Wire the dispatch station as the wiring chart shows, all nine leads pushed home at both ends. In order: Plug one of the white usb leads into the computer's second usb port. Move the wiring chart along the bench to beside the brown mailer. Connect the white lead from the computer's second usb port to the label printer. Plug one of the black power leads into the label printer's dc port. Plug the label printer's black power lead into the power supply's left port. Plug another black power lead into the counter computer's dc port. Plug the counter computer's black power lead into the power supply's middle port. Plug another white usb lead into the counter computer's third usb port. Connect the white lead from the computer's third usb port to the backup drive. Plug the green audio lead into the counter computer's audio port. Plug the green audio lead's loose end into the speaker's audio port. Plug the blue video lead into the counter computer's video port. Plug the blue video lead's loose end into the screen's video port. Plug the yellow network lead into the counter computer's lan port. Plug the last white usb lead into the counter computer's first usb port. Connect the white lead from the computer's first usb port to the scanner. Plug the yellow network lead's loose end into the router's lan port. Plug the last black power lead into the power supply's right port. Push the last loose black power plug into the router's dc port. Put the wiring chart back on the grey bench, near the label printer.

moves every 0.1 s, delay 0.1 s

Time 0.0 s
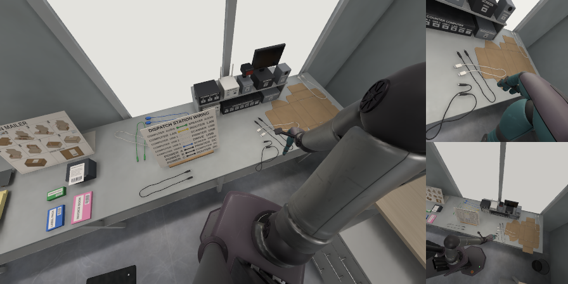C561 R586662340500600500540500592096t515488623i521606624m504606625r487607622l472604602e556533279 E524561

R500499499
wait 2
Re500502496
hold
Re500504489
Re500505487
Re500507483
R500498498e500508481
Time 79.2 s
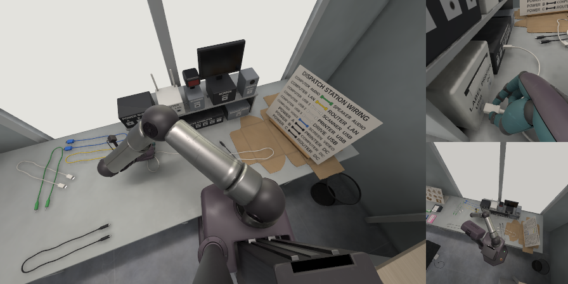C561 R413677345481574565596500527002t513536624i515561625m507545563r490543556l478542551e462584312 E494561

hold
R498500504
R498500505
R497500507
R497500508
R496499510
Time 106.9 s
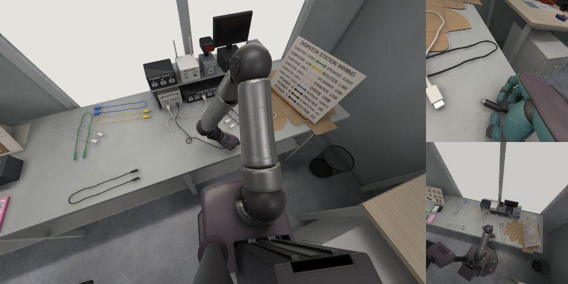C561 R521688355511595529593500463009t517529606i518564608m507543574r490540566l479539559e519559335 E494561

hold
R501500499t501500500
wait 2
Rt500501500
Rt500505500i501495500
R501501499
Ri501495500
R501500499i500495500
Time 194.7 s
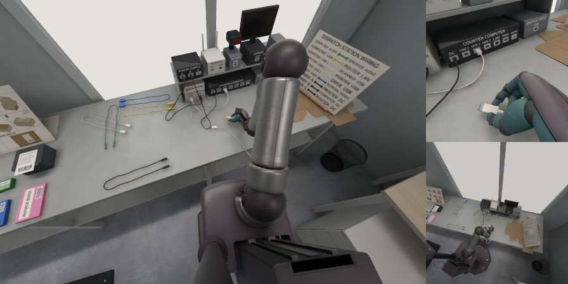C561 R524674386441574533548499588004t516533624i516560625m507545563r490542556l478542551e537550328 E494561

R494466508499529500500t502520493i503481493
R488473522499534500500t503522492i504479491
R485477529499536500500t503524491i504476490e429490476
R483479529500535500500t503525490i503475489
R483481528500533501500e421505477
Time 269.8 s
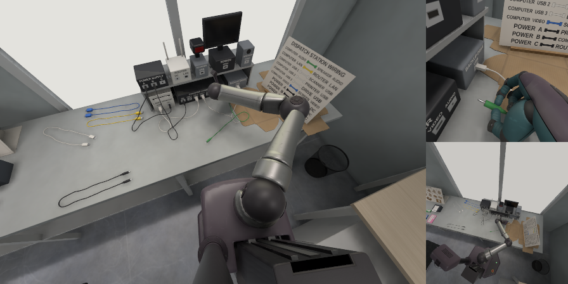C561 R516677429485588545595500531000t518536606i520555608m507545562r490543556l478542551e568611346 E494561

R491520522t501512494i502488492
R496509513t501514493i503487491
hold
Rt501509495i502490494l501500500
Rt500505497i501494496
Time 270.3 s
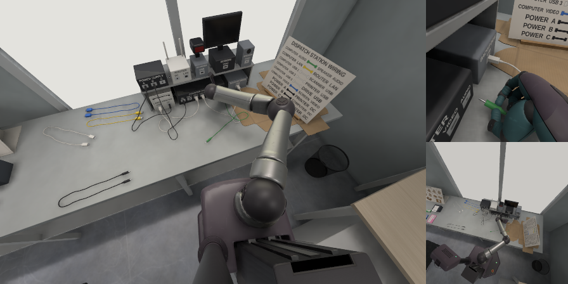C561 R514682435486588545595500531000t518536606i519555608m507545562r490543556l478542551e562614348 E494561

R500499499
hold
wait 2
R499499499
hold
hold
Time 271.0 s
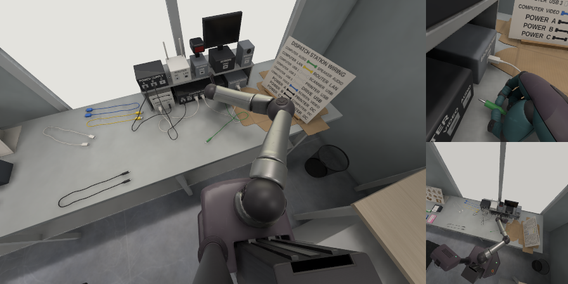C561 R513682435486588545595500531000t518535606i519555608m507545562r490543556l478542551e562614348 E494561

hold
hold
R500501503500498500500
R499502506500495500500
R498504508500494500500
R498504508500494499500
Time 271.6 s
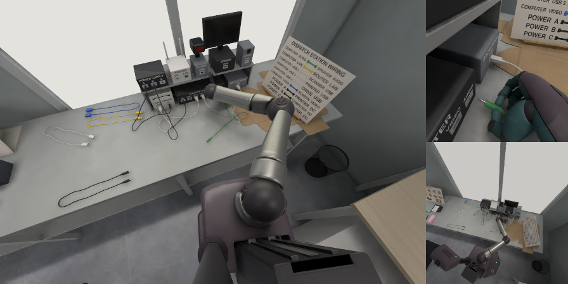C561 R513683436484588544594500534000t518535606i519555608m507545562r490543556l478542551e562615348 E494561

R499503506500495499500
hold
hold
hold
hold
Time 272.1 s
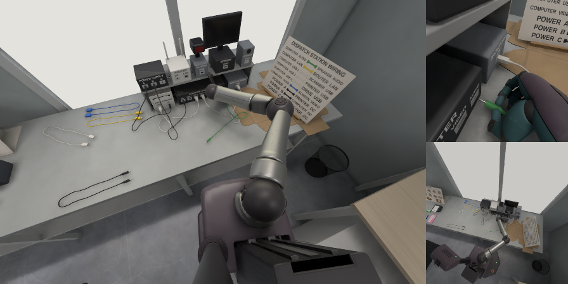C561 R512684438483589543592499538000t518535606i519555608m507545562r490543556l478542551e561615348 E494561

hold
R499499501501500501500
R498498503
R497498504501501501500
R497498504
R498497503
R499496502
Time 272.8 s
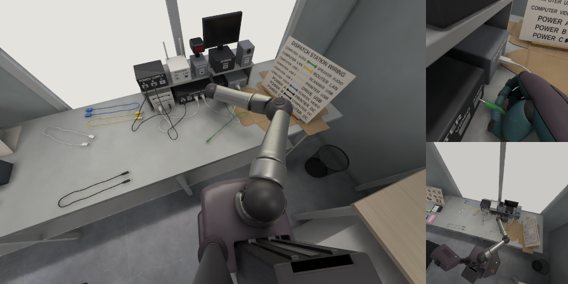C561 R511683439483588544593499537000t518535606i519555608m507545562r490543556l478542551e560615349 E494561

R499495501
R500494501
R500494501
R500495501t501508496i502492495
R500496500t502509496i502491495
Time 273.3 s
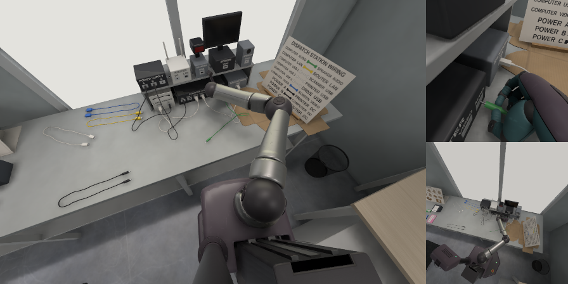C561 R511682440483588544593499537000t517535606i519555608m507545562r490543556l478542551e560614349 E494561

Rt502511495i502490494
Rt502512494i502488492
Rt502513493i502487491
Rt502512494i503488493
Rt502513493i503487492
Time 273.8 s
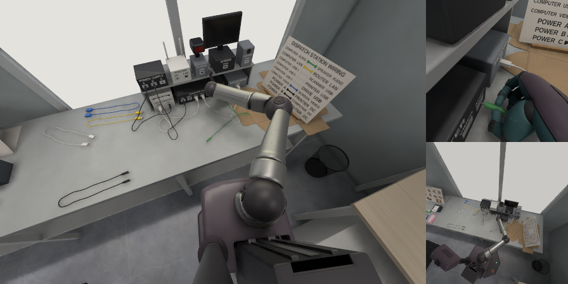C561 R511681440483588544593499537000t517535606i519555608m507545562r490543556l478542551e560614349 E494561

Rt502514492i503487491
R500499500t502515492i503486490
R498499502t503520487i504481486m500500501
R497499505t504521487i505481485e494506502
R494499508i504480485
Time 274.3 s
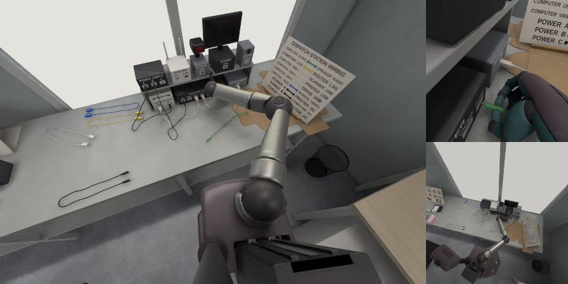C561 R511681441483588544593499537000t517535607i519556608m507545563r490543556l478542551e559614349 E494561

R493499509t504522486
R494498510
R493498511
R494498510
hold
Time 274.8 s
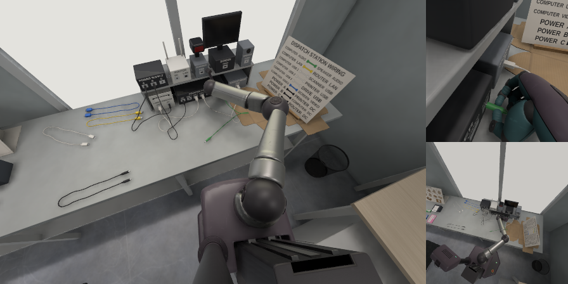C561 R510681444483588544593499537000t516536606i519556608m507545563r490543556l478542551e556615351 E494561

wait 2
R496499504
hold
R496499503
R499499499
R502499495
R502500494
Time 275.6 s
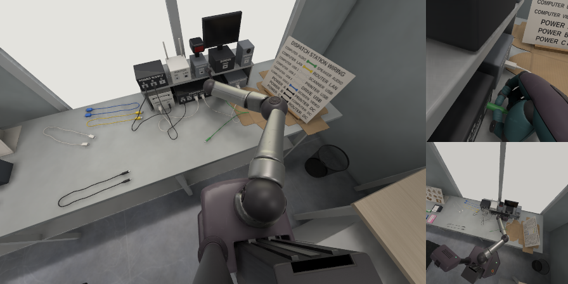C561 R510681444483588545593499537000t516536606i519556609m507545563r490543556l478542551e557615350 E494561

hold
hold
Rt503521486m500500499
hold
hold
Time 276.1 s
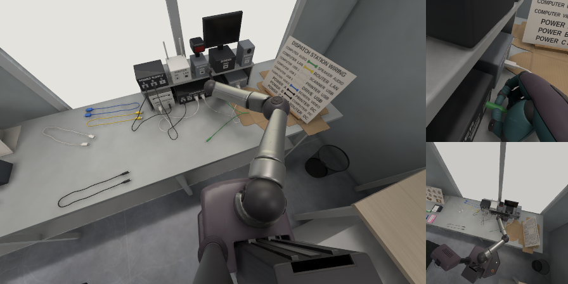C561 R510681442483588544593499537000t517537606i519556609m507545563r490543556l478542551e558614349 E494561

R500499499
hold
hold
R501499498
R500499499
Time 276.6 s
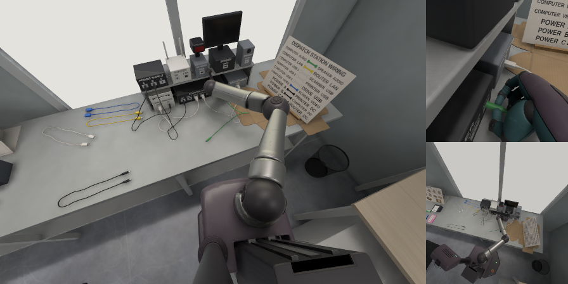C561 R510681443483588544593499537000t517537606i519556609m507545562r490543556l478542551e557614350 E494561

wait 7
Rt502517489i504482487
Rt500507497i501492496
Rt500499500i500501500
Rt500497500i500503500
Rt501495501i500505500
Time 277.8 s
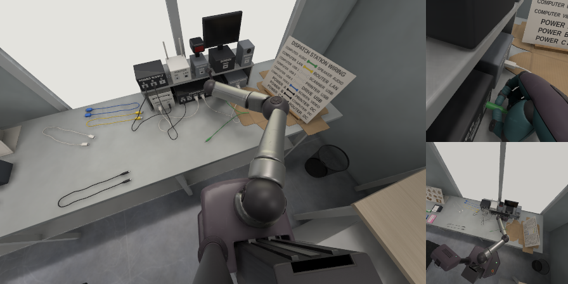C561 R510681443483588544593499537000t516536607i518557609m507545562r490543556l478542551e557614350 E494561

Rt501491501i499509499m500499505r500500503l500500502
Rt501495500i499507499m500499506r500498506l501498505
Rt500498499i499503499m500500506r500497507l500499503
R501498498t500501499m500500506r500499504l501498505
R504488490m500499505r500500502l500499504
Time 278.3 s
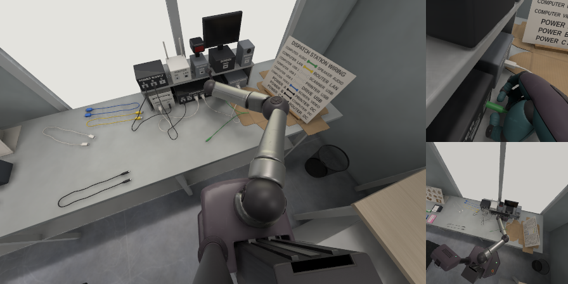C561 R510681443483588544593499537011t517529606i517565608m507544570r490541563l478540555e557614350 E494561

R508475479500499500500i500499500m500499504r500500502
R510463463500493500500e538473485
R509458451499485499500m499500501r500500502l500500501e550468477
R504464444498476499500r500500502e555470471
R498474443497469498500m500500501r500499502e555475467
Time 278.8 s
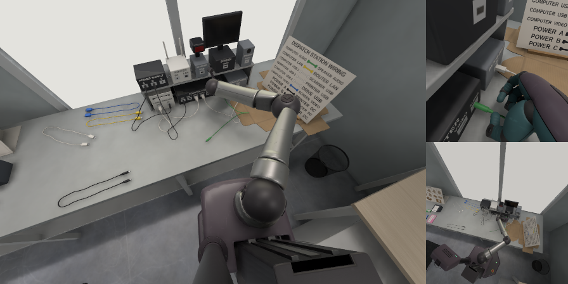C561 R512671432480588543589499545009t517530606i518564608m506543573r490541565l478539559e571605344 E494561

R493486445497464498500r500499501
R490492449497462498500
R488496451497461498500
R488497452497461497500
R487499452498460497500e532488468
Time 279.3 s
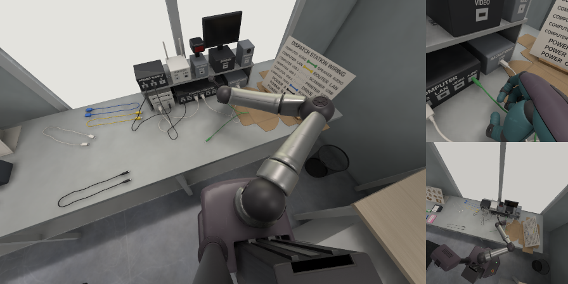C561 R509666412466590527560499580009t517530606i518564608m507543574r490540566l478539559e588598332 E494561

R487499452498460497500e530489468
R487499452499460497500
R486498453499461497500
R486498453500461497500
R486498453500461497500
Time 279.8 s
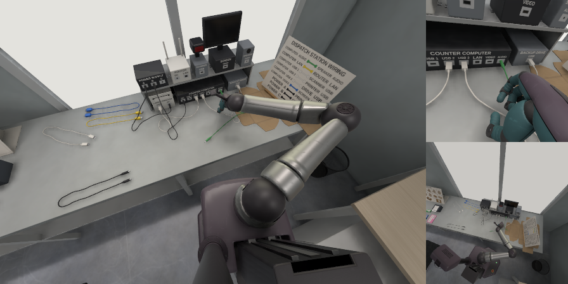C561 R504666394462592506513499599009t517530606i518564608m507543574r490540566l478539559e597592321 E494561

R486498453500461497500e506473481
R486498453500461497500e502474485
R485499454501461497500e502484489
R484500454501461497500e506499492
R485508455501462498500
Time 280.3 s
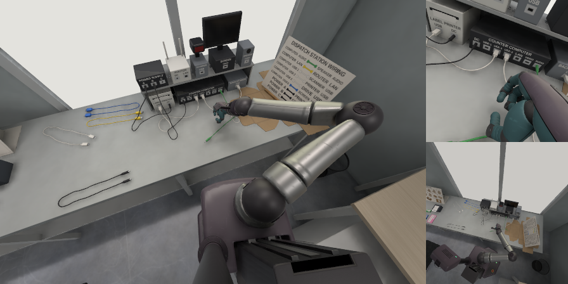C561 R499666376469594488462500593009t517530606i518564608m507543574r490540566l478539559e598585315 E494561

R486517457501464498500
R489527467501473499500
R493532479501483499500
R496527490
hold
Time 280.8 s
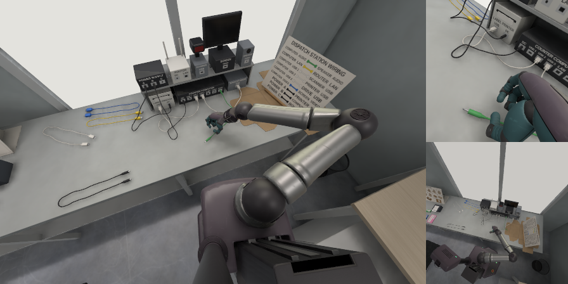C561 R495674362477595479431500572009t517530606i518564608m507543574r490540566l478539559e600594317 E494561

hold
R500502499
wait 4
R500500500
hold
hold
hold
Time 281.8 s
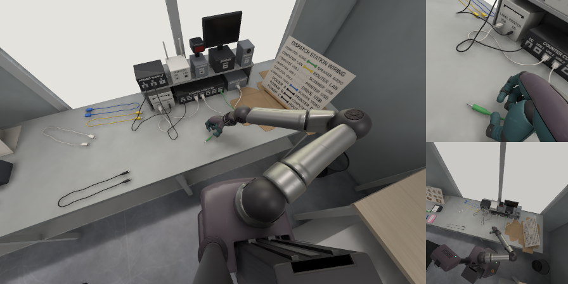C561 R495677362478595478430500571009t517530606i518564608m507543574r490540566l478539559e600595318 E494561

R497507496e501507502
R494516494e497509507
R492524491e494510511
R491528490
R492525491
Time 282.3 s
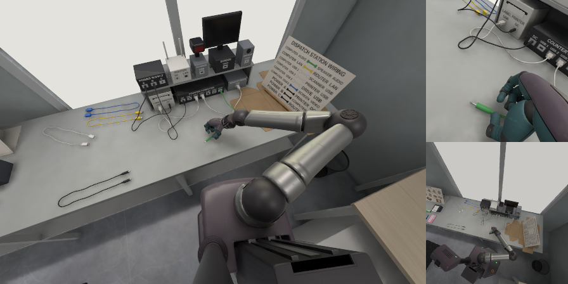C561 R493683360478595478430500571009t517530606i518564608m507543574r490540566l478539559e599598320 E494561

R494521493
R496513496
hold
hold
hold
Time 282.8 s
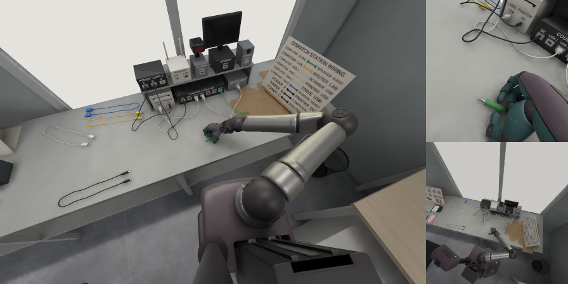C561 R491688359478595478430500571009t517530606i518564608m507543574r490540566l478539559e597601323 E494561

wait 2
R500500499
Rt501505500i501495500
Rt500505500
Ri500495500
Ri501495500
Rt500501500i500495500
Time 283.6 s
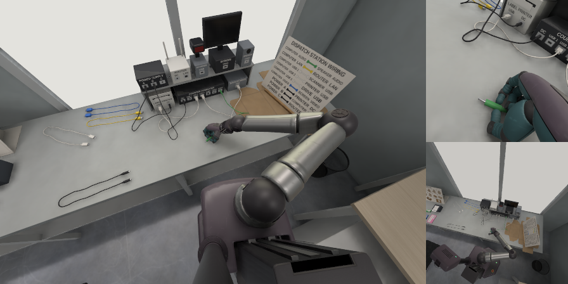C561 R491688359478595478430500571001t517535606i518559608m507543574r490540566l478539559e597601323 E494561

Rt500502500i500499500
Rt500499499i500499499
Rt501502498i501497498m500500497r500500497l501500498
Rt501504497i501494496
Ri501495497m500500497r500500497l501501497
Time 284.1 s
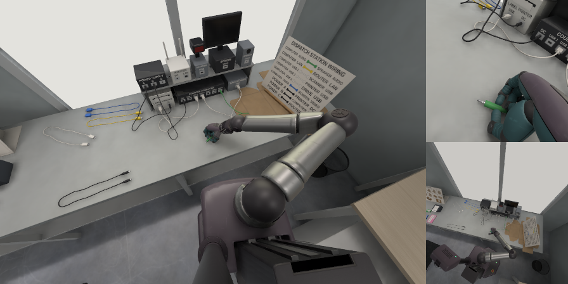C561 R491688359478595478430500571000t518535605i519556607m507543572r490540564l479539558e597601323 E494561

Ri500495498m500500497r500500497
Rt500502500i500498500m500500497r500500497l500500498
Rm500500497r500500497l500500498
Rm500500497r500501498l500500498
Rm500501498
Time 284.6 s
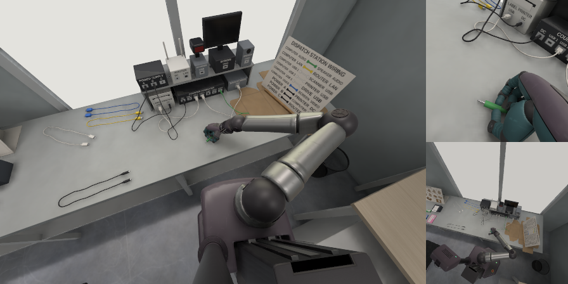C561 R491688359478595478430500571000t518535606i519556608m507544568r490540560l479540554e597601323 E494561

R500497499t500503499i500497499
R500484499t500505497i501495497m500501499r499501498l500501499
R501467500i501494497m500500498l500501498
R505448504500504500500t501507497i501494497m500500497r500501498e505466483
R511437509500509500500t501506498r500501498l500501498e508461475
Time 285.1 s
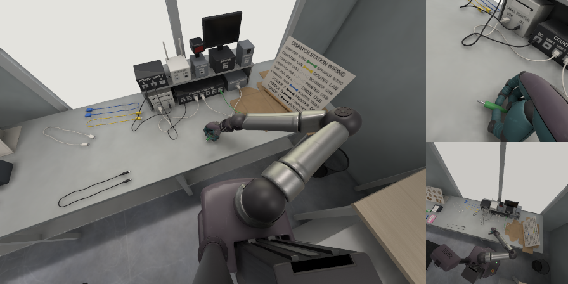C561 R492681359478595479430500572000t517535605i519555608m507544565r490542558l478541552e598595321 E494561

R522438520500519500500e508456469
R532446530500527500500t501507497i501493497
R539459537500533500500t501508496i502492496r500501499
R543469541500537500500t501506497i501494497m500501499e496459475
R544476543500538500500e495467481
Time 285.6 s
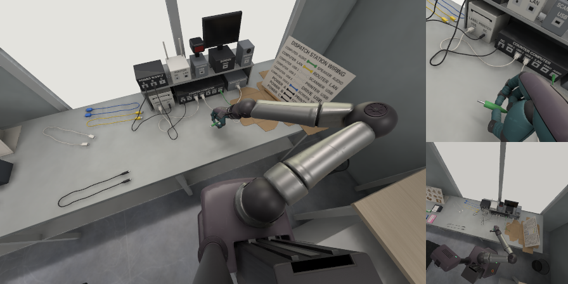C561 R502661371472595487458500591000t518535606i519555608m507545563r490543556l478542551e599578309 E494561

R545479544501539500500e495476487
R544480544501539500500t501508497i502493496e495482492
R545481544501539500500t501509496i502491495
R545481544501539500500t501510495i502490494
R544481544500539499500t501512493i501489493
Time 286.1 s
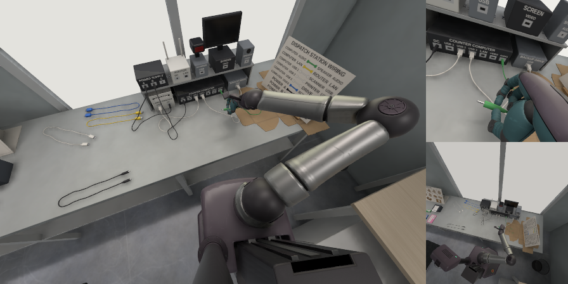C561 R519654388469595502507500600000t518535606i520555608m507545563r490543556l478542551e597571306 E494561

R543481543500539499500t501513492i501488492
R543481543500539499500t502514492i500487491e484491515
R543481543501539499500i500487492e483494518
R543481544501539499500
R543481544500539499500
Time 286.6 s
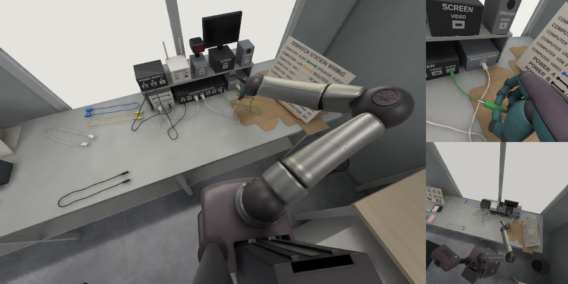C561 R538647408476595518559500580000t517536606i519555608m507545563r490543556l478542551e591567311 E494561

R543482544500539499500
R542482545500539499500e474505533
R540483548500538499500
R531487554500534499500
R520493558500528500500
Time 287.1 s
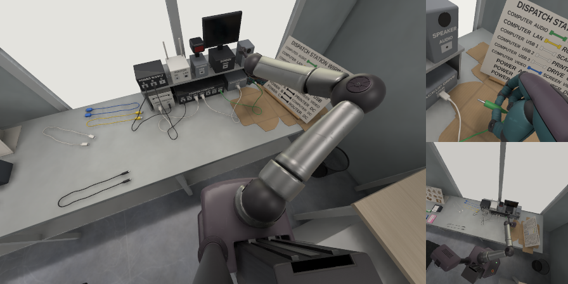C561 R553641424486596526589500546000t517536606i519555608m507545563r490543556l478542551e582569323 E494561

R506499554500519500500e462528546
R497503545e467528539
R494504529
hold
Rt502511494i502489493
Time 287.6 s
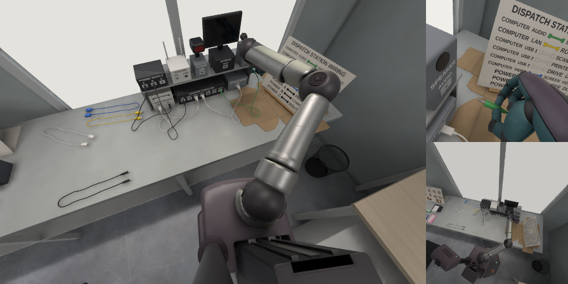C561 R554641440491596527595500531000t517536606i519555608m507545563r490543556l478542551e571577336 E494561

Rt502507497i501493496
R500500500t502505498i501494497
hold
Rt501506497
hold
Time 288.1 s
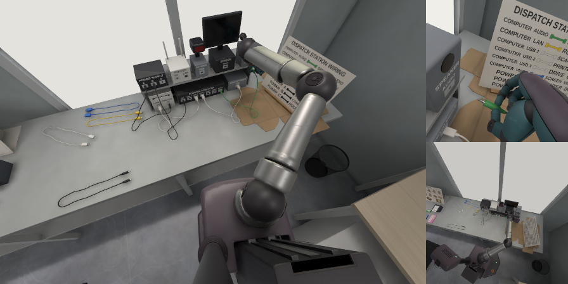C561 R553642441491596528595500531000t519535606i520555608m507545563r490543556l478542551e570578337 E494561

R500499500
R498499504
R496498510
R494498515500499499500
R492498519
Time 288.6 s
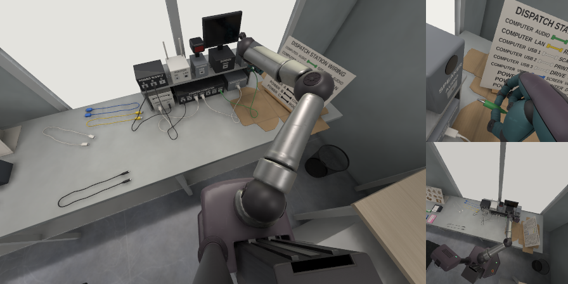C561 R553641444491596528595500531000t519535606i520555608m507545563r490543556l478542551e568579338 E494561

R492499519
R492499518501499500500
R494498515
R495499513
R496499510
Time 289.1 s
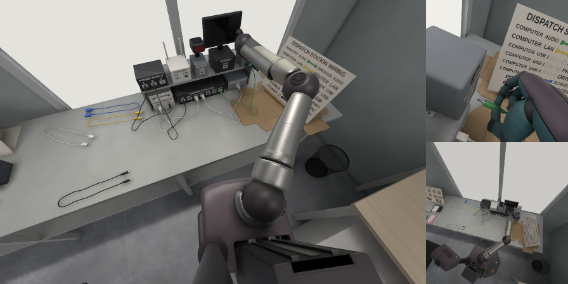C561 R550641451491596528595499533000t519535606i520555608m507545563r490543556l478542551e562582342 E494561

R497499508
R498497506
R498495504
hold
hold
